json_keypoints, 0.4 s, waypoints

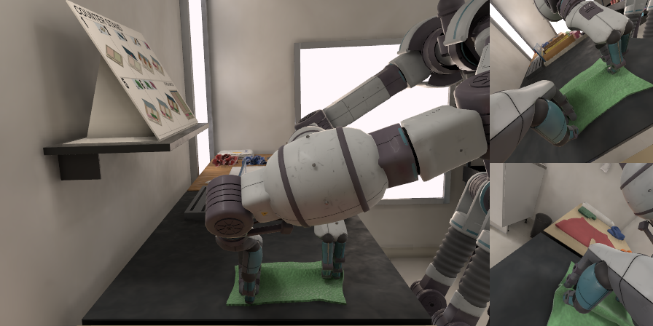R 472 385 29, 0 1 -100, 0 100 1, 1, tips 22 36 153, 31 57 153, 7 57 153. L 653 457 22, 1 -1 -100, 1 100 -1, 12, tips 22 -42 153, 30 -74 154, 6 -75 154. Base. Camera 597 1208 434, 7 -98 -18, -100 -7 -4
{"right": {"points": [471.8, 383.6, 149.2, 472.1, 374.7, 29.0, 472.1, 395.4, 29.3], "thumb": [22.1, 35.8, 152.7], "index": [30.7, 57.1, 153.1], "middle": [6.7, 56.9, 152.7]}, "left": {"points": [651.8, 458.0, 142.4, 652.9, 472.9, 22.3, 652.5, 441.1, 22.5], "thumb": [21.7, -42.4, 152.7], "index": [29.9, -74.2, 154.4], "middle": [5.6, -74.9, 154.2]}, "base": [0.0, 0.0, 0.000]}

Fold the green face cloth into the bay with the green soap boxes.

{"right": {"points": [472.6, 383.0, 149.0, 473.0, 375.5, 28.8, 473.0, 395.5, 29.2], "thumb": [23.0, 52.2, 148.3], "index": [29.3, 48.4, 149.2], "middle": [6.8, 54.6, 151.6]}, "left": {"points": [648.7, 478.7, 142.1, 651.0, 490.1, 22.0, 650.7, 466.6, 22.1], "thumb": [20.9, -46.8, 151.9], "index": [29.9, -69.2, 153.4], "middle": [5.6, -72.9, 153.2]}, "base": [0.2, 0.5, 0.000]}
